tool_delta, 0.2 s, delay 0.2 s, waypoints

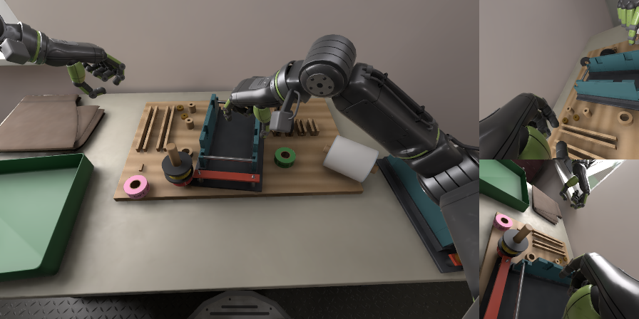R 15 351 375, -5 98 19, -87 -14 48, 49, tips 15 3 125, 15 91 126, 6 43 75, -10 40 66, -21 39 60. L -304 326 469, 18 98 7, -69 18 -70, 11, tips 17 -28 106, 18 -66 107, 6 -43 74, -10 -40 66, -21 -39 59. Base. Head 0 52. Camera 546, 0 78 62, 100 0 0

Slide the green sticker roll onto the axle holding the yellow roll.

R463465511504533513500t500500500i500500500m500500500r500500500l501500500 L500500500500500500501t500501500i500499500m500500500r500500500l500500500 B500499500 E498500
